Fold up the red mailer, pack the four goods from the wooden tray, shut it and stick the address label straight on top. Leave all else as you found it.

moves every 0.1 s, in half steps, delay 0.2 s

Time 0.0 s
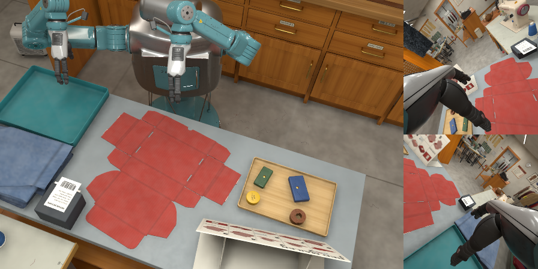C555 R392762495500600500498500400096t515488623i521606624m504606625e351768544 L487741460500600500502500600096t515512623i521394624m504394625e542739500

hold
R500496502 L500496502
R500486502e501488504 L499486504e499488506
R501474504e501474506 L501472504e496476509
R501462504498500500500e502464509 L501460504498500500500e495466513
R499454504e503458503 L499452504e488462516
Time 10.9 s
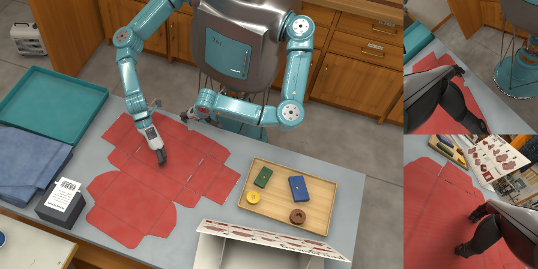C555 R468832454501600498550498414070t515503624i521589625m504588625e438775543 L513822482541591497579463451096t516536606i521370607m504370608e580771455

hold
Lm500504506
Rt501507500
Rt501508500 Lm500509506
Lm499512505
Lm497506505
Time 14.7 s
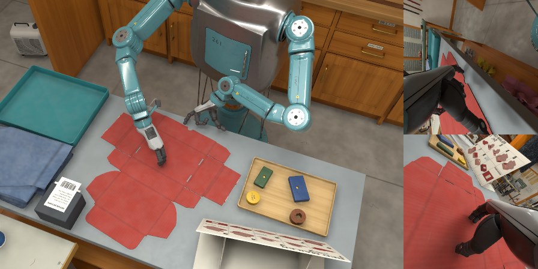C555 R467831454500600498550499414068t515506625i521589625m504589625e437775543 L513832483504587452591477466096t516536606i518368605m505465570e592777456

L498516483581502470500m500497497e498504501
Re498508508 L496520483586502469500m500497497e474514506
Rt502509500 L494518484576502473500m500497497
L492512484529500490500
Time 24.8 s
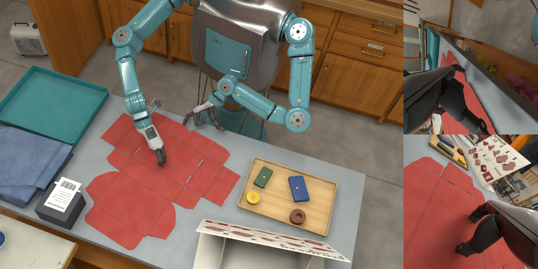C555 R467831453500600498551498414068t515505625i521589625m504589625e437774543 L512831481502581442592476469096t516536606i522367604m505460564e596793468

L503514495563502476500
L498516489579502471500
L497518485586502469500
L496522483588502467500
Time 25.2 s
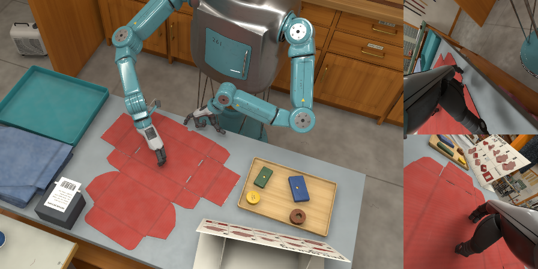C555 R467831453500600498551498414069t515505625i521589625m504589625e437774543 L513833481514597480588479458096t516536606i517367604m505460564e596789464

L494516484560502479500
L491508486506500499500
L495502488462498514500
L497502493441498523500
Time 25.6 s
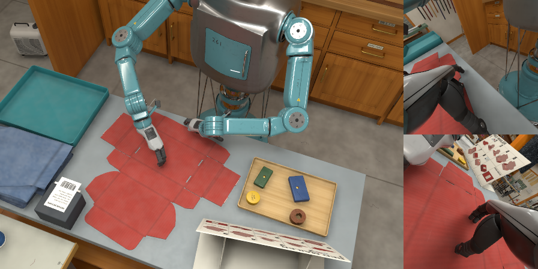C555 R467831453500600498551498414069t516505624i521589625m504589625e437774543 L512835480525595518585487450096t516536606i522368605m505460564e589788463

L500502498431498529500
L501504502422498533500
L501506502420498532500
L501508502423496531500
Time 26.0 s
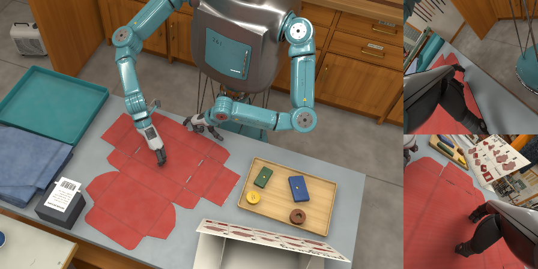C555 R467831453500600498551498414069t515505624i521589625m504589625e437774543 L511834478502596472589485457096t516536606i525367604m505460564e599789465

L499506498428494528500
L497502493441494523500
L495498488457494515500
L495498488476492505500
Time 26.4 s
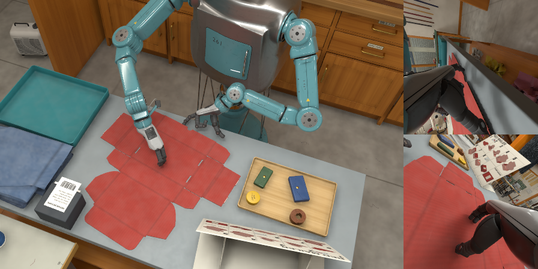C555 R467831454500600497551498414068t515505624i521589625m504589625e437774543 L511833478481571432592489463096t516536606i525366604m505460564e607796473

hold
hold
L492480482505496495500
L489460471512496493500
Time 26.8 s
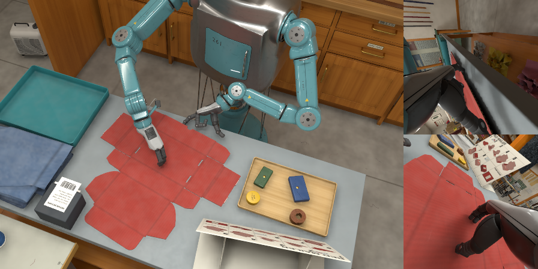C555 R467831453500600498551498414068t515505624i521589625m504589625e437774543 L510832478480564426593488465096t516536606i525366604m505460564e607798475

Rt508500500 L479446458521494489500
L470446446528494486500
L462456435530496487500
L461472429528496486500
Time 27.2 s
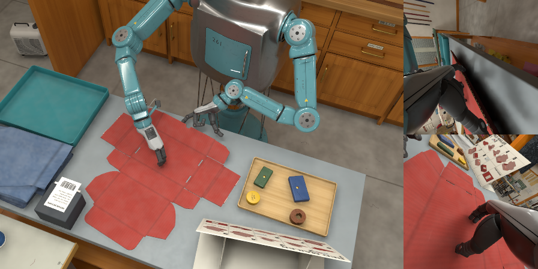C555 R467831453500600498551498414068t515505624i521589625m504589625e437774543 L506822470488577437591484463096t516536606i526368605m505460564e601791467

L460492427528494488500
L458510426529494489500
L462530433530496487500
L468542443528496486500
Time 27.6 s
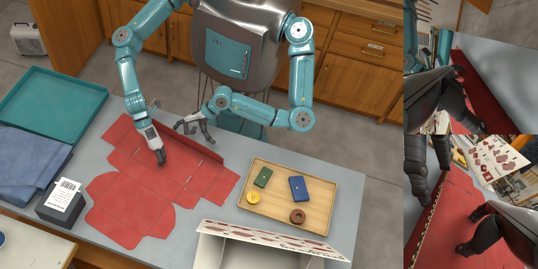C555 R467832453500600498551498414068t515505624i521589625m504589625e437774543 L499821459495588452590483460096t516536606i525368605m505460564e591784460

L480532462516496492500
L494516482
Rt508500501 L505494505490492498500
L518472527483490502500
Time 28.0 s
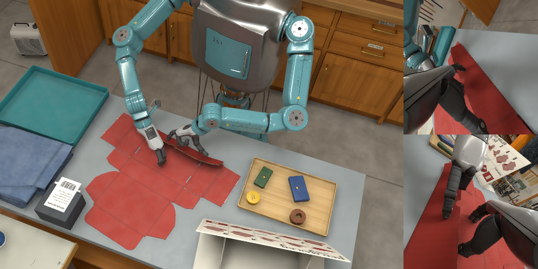C555 R467832454500600497551498414068t514505624i521589625m504589625e437774543 L495825453499594466588485456096t516536606i528367604m505460564e586782460

L532452538486488505500
L545444544497488505500
L561438539509484506500
L575440530519480509500
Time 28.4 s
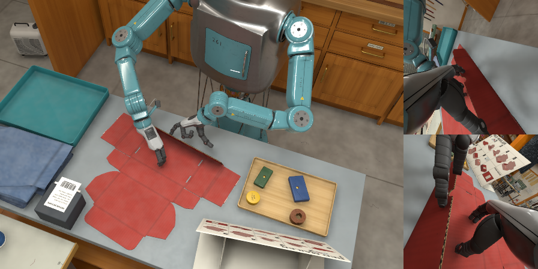C555 R467831453500600498551498414069t516505624i521589625m504589625e437774543 L503814462497592460592487463096t516536606i522370607m505460564e593782459

L593464508520482509500
L604490486515484508500
L609504473510484509500
L602508471508484508500
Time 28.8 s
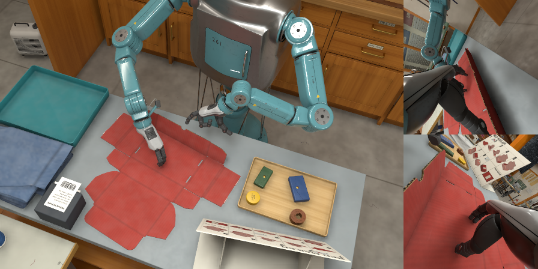C555 R467831453500600498551498414069t516505624i521589625m504589625e437774543 L521808463496595470596496473096t516536606i521370607m505460564e614778460

L564506480
L523502491
hold
hold
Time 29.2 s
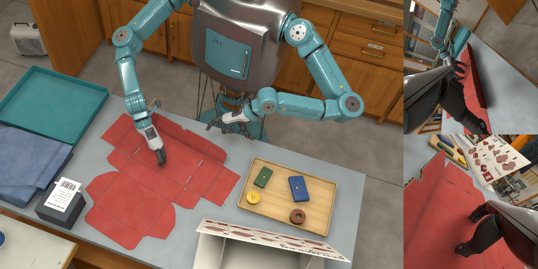C555 R467831453500600498551498414069t515505624i521589625m504589625e437774543 L535809459494596473598500479096t516536606i521370607m505460564e632771465

R503500513499506496500 L535524506t500498503i500503503m500501518
R504476519499516496500 L567546514t500492507i500509507m500473554
R510470527497536497500t504500500 L553558509t500489510i500512510m499451559
R514482536496552499500t496500500 L519562496t500490507i500512509
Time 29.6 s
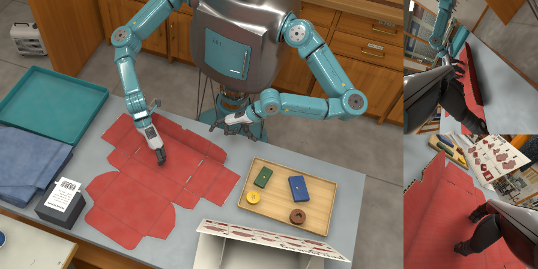C555 R468830455501600499547498412068t521505625i521589625m504589625e435774545 L542813459495596473598500479096t515534609i521373610m505461585e639767469

R513498540498560500500t494500500 L499568485i500512508m499469512
R512500538498560500500t494500500 L494564484t500496502i500513508
R510508529498548500500 L496542493t500492505i500512507
R508522518500530500500 Lt500487508i500512505
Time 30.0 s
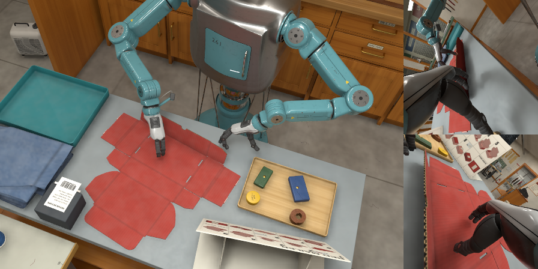C555 R471827463500600497508497400068t517505625i521589625m504589625e433778553 L544827458494596473598500479096t515524616i521388621m504412625e640771472

R504532507500514500500 Lt500484507i500513502
R501536502 Lt500482505i500512501
R500524502 L500500498t500486502
R499524504502500500500 Lt500489501
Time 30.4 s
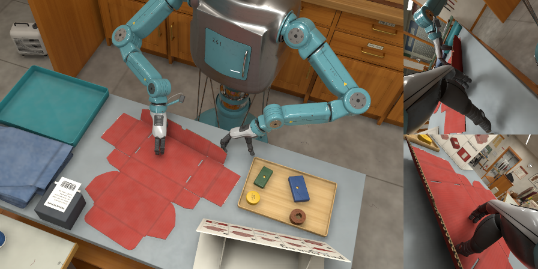C555 R472831465500600496494495400070t515504625i521589625m504589625e435782554 L544829458494596473598500479085t516508624i521405626m504412625e640772472

R497524503 Li500503500
Lt499497498
Rt501502500 Lt499500499i500503500
Lt500502500i500499500
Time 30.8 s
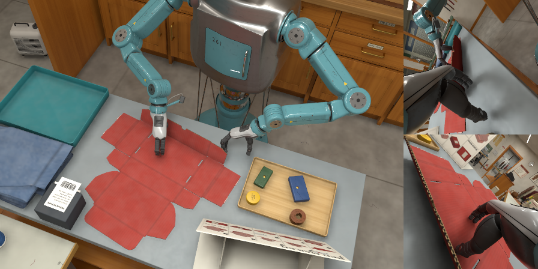C555 R472831465500600497493497400069t515504624i521589625m504589625e435782554 L544829457494596473598500479071t515497625i521410626m504412625e640772472

L497500497502498500500t500496500i500503500m500502500
Rt501502500 L490492483504494499500t500499500i500499500m500501500
L481484469509490498500t500493500i500503500m500502500
L474482461513488499500t500501500i500500499m500499500
L474486461513486499500t500501500
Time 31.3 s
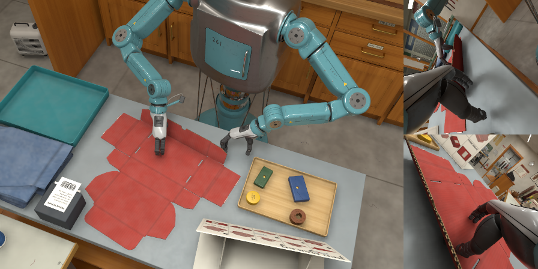C555 R472832466500600498493498400069t515504624i521589625m504589625e435782554 L542827454496597476599500483068t515494625i521411626m504413625e637773470

L472490462513482499500t500502500m500498500
L470494464512480501500
Rt501503501 L468498470511474505500
L468500478510466509500m499498500
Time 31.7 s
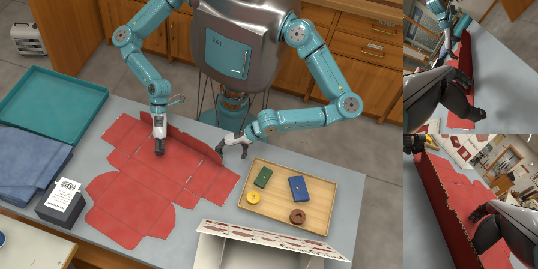C555 R472832466500600498493498400069t515504624i521589625m504589625e435782553 L537825448499599484600500493068t515495625i521411625m505412625e630776467

L470502487510462509500e481518502
L470502489508462508500
Rt502503501 L471502493507464512500
L473504500509466514500
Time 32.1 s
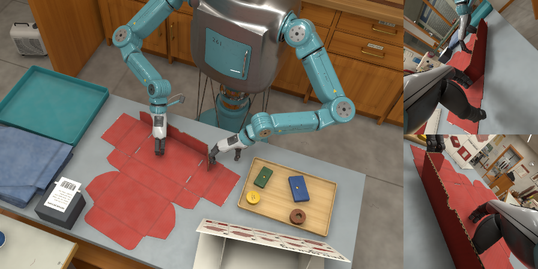C555 R472831466500600498493498400069t515505624i521589625m504589625e435782554 L530825444497600491598505518068t515495625i521411625m504411625e625780467

L476504505509466514500
L476504507507464512500i500500501m500501500
L476504507507464512500
L475502510507466514500
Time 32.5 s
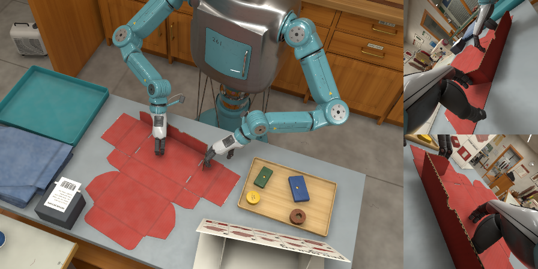C555 R472831465500600498494498400069t515505625i521589625m504589625e435782554 L525825445488599496589512544068t515495625i521412625m504410625e622787471

L475500517507464514500i501499500
Rt502504501 L473498527507464512500
L470496530506466508500
L470498530505470505500i500498500
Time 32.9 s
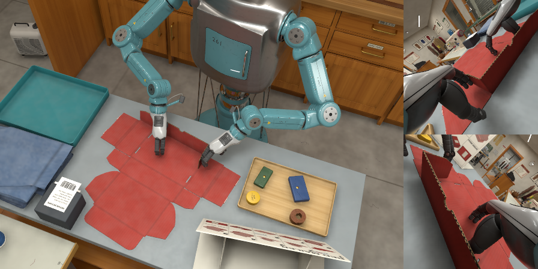C555 R472831465500600498494498400069t515505625i521589625m504589625e435782554 L519825448479598498573517566068t515495625i521412626m504411625e617796477

Rt502504500 L466500529503476505500
L464502530501482502500
L464502530500484500500i501499499
L466502529500484498500
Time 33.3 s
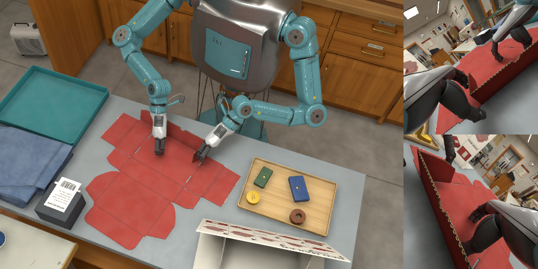C555 R472831466500600498494498400069t515505625i521589625m504589625e435782554 L513824455475597497557517581069t515495625i521411626m504411625e607804484

L479502518
L490500506
L498502500500500500500i500501500
hold
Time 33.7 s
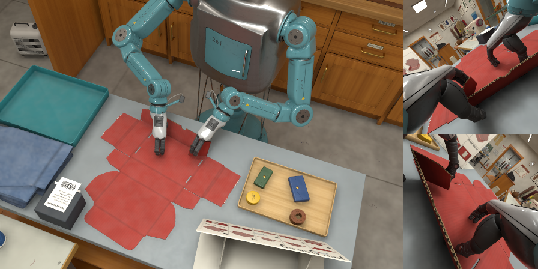C555 R472831466500600498494498400069t515505624i521589625m504589625e435782554 L508824460476597495549517585069t515495625i522410625m504411625e600807487

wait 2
Lt500498500i500502501m500503500
Lt500496500m500505500
hold
Lt500496500i499500500m500505500
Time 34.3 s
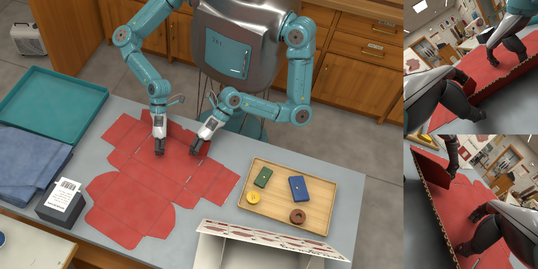C555 R472831466500600498494498400069t515505624i521589625m504589625e435782554 L508824460476597494549517585067t515494625i522411625m504413625e600807487

Lt500496500i500499500m500505500
Lt500496500m500505500
Lt500496500m500505500
Lt500496500i500499500m500505500
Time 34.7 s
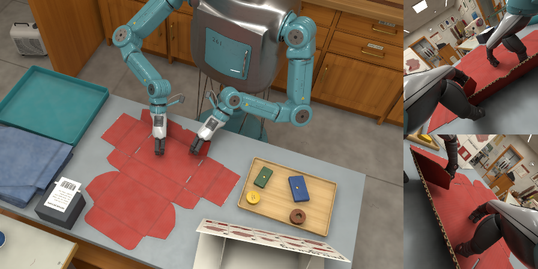C555 R472831466500600498494498400069t515505624i521589625m504589625e435782554 L508824460476597494549517585060t515489625i521410626m504419625e600807487

Lm500505500
Lt500496500m500505500
Lm500505500
Lt500496500m500501500
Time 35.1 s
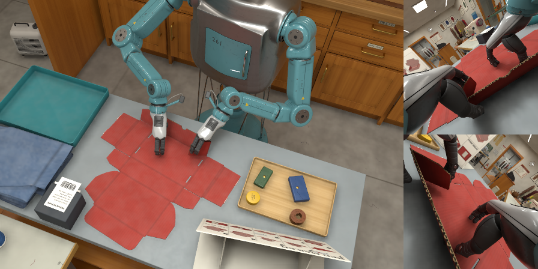C555 R472831466500600498494498400069t515505624i521589625m504589625e435782554 L508824460476597494549517585053t515485625i521409626m504425625e600807487

Lt500497500m500499500
Lt500496500
Lt500496500
Lt500496500i500499500
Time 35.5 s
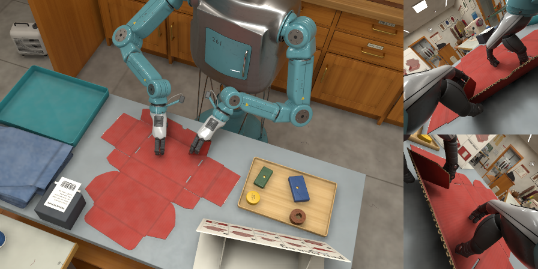C555 R472831466500600498494498400069t515505624i521589625m504589625e435782554 L508824460476597494549517585049t515482625i521409626m504426626e600807487

Rt501505501 Lt500496500
Lt500496500
Lt499496500
Lt499496500i500499500
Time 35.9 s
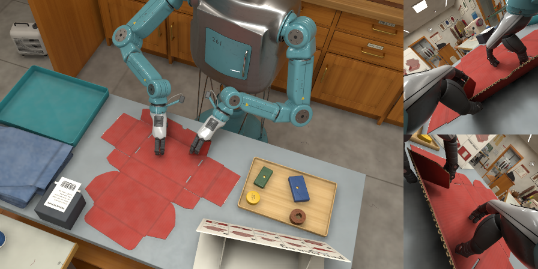C555 R472831466500600498494498400069t515505625i521589625m504589625e435782554 L508824460476597494549517585044t516476625i521409626m504425626e600807487

Lt500496500
Lt500499500
Lt501491497i500506500m500504499
Rt502504500 Lt502481494i500514500m501508498
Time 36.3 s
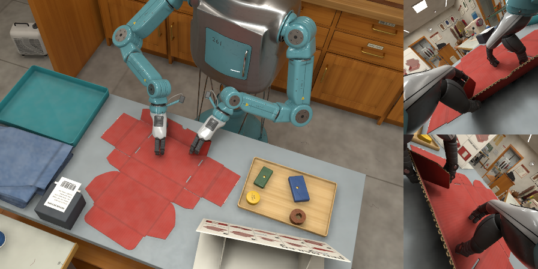C555 R472831466500600498494498400068t515505625i521589625m504589625e435782554 L508824460476597494549517585042t515474625i521408626m504425626e600807487

Lt503473490i499519500m501511497
Lt502479492
L499498498t501483494i500513498m500512497
Lt500492498i500507498m500511497
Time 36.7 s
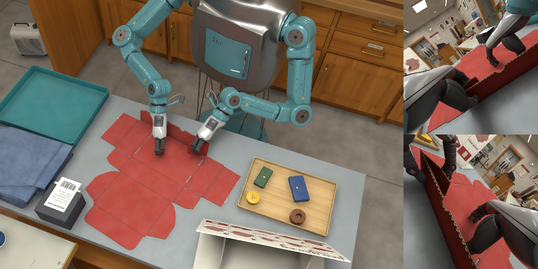C555 R472831466500600498494498400068t515505624i521589625m504589625e435782554 L508825460476597495549517585012t517456619i520425626m505433624e600807487

Lt500497501i500503499m500510498
Lt500496500m500506499
L499498498t500498498m500501499
L500496498t500499498i500498500m500498499
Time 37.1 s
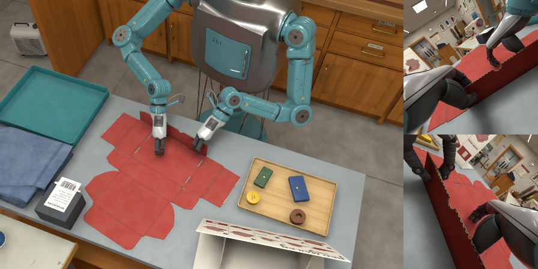C555 R472831466500600498494498400068t515505624i521589625m504589625e435782554 L508824460476597494549517585006t516455621i520432624m504437624e600807487

L503492497t500500498i500497500m500497499e502496490
L508486494t500501499i500497500
L517474488i500497501m500498500
L527456482t500508501i500494500m500494500
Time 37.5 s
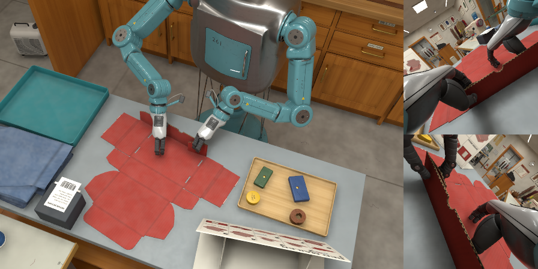C555 R472831466500600498494498400068t515505624i521589625m504589625e435782554 L508822460476597494549517585011t516457620i520429624m504434624e601806486

L529420480t500523504i500487501m500487501
L527396482t500535503i501480500m500483501
L517428490t500533502i501480500m500481501
L505474495t499525501i500486501m500481501e496488483
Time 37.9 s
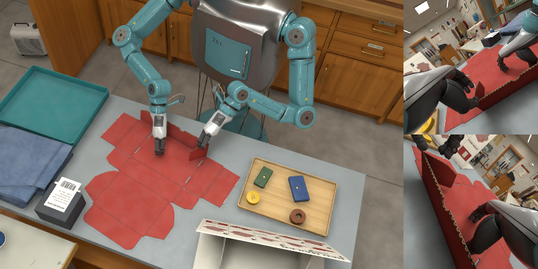C555 R472831466500600498494498400068t515505624i521589625m504589625e435782554 L514807456476597494549517585043t516477624i521416626m504422625e601802479

Li500492500m500488500
Li500499500
Lt500502500i500503499
Rt502503501 Lm500499500
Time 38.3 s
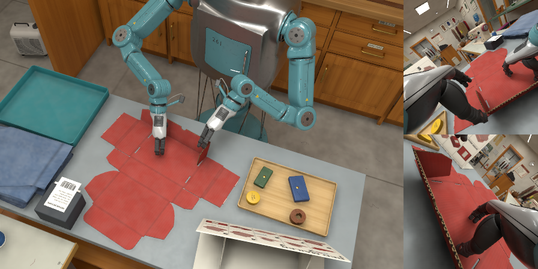C555 R472831466500600498494498400068t515505624i521589625m504589625e435782554 L515803455476597494549517585083t515502625i521402627m504405625e600801477

hold
L500506492501500496500t500504500i500495499m500495500
L501526451511500478500t500509499i500493500m500490500
L505548409522502460500t500514496i500487496m500485497
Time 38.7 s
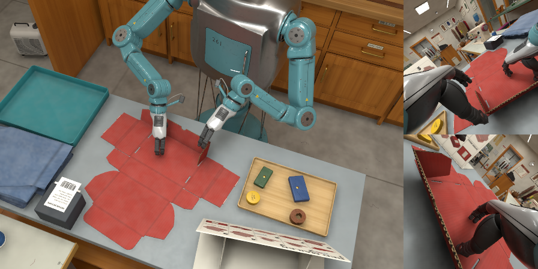C555 R472831466500600498494498400068t515505625i521589625m504589625e435782554 L515804454479598495550515585088t515505625i521401625m504402625e600800477

L506558386528502451500t500516493i500484492m500484494
L508558387527500449500t501517490i500482489m500483490
Rt502503500 L508554397524500452500t501517489i500485490m500486490
L506550407522502458500t499515488i500485488m500486489
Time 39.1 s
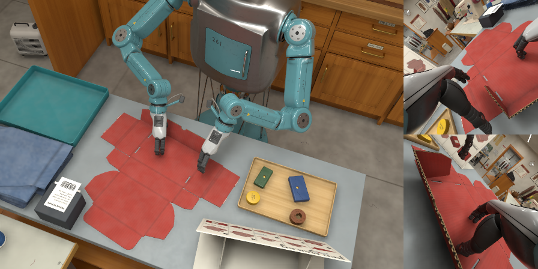C555 R472831466500600498494498400068t515505625i521589625m504589625e435782554 L517815434511599512550484585096t515521618i521385619m504385620e589791467

L505540427516502469500t499510491i500490492m500490492
L502520464506500483500
L500506490
hold
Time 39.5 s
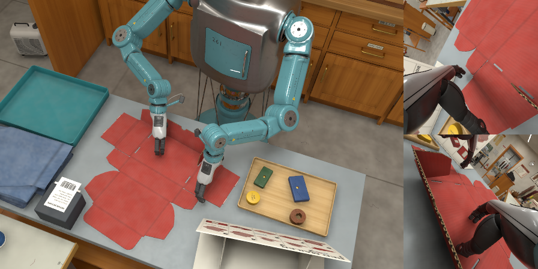C555 R472831465500600498494498400069t515505624i521589625m504589625e435782554 L519822420534591524544462581096t515536607i521371608m504370609e577782462

hold
Lm500504506
Lm500506506
Lm500510506
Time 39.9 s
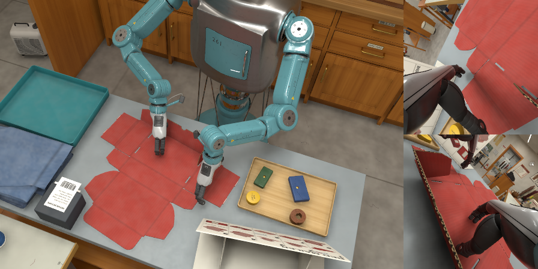C555 R472831466500600498494498400068t515505624i521589625m504589625e435782554 L519822420534591523544463582096t515536606i521370607m504370609e577782462

Lm499511505
Lm498513505
Rt502503501 Lm499514504
Lm501514503
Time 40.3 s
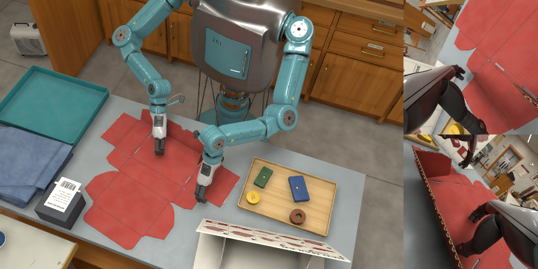C555 R472831466500600498494498400068t515505624i521589625m504589625e435782554 L519822420534591523544463582096t515536606i521370607m503385618e577782462

Lm502514502
Lm501514501
Lm501514500
Lm500514499
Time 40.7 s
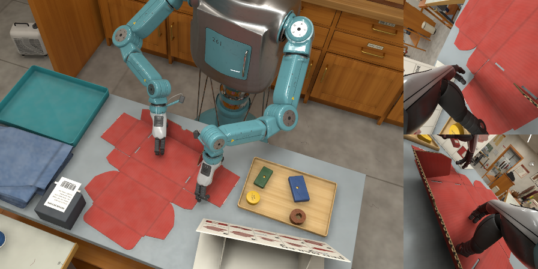C555 R472831466500600498494498400068t515505625i521589625m504589625e435782554 L519822420534591523544463582096t515536606i521370607m504401620e577782462

Lm500514499
L499504498m500513498
L498518500m500513497
L495532503m500513496
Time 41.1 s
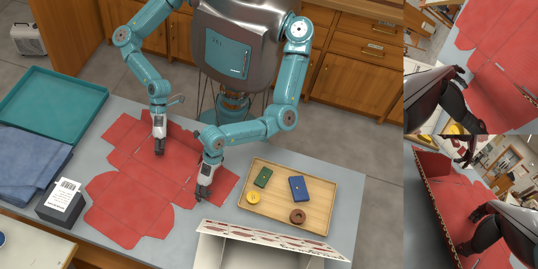C555 R472831466500600498494498400068t515505625i521589625m504589625e435782554 L519823420534591523544463582096t515536606i521370607m504420618e577782462

L493538503500502500500m500512496
L491536502501502502500m500512495
L488524505506500510500m501511494
L487516509513500522500m501511494
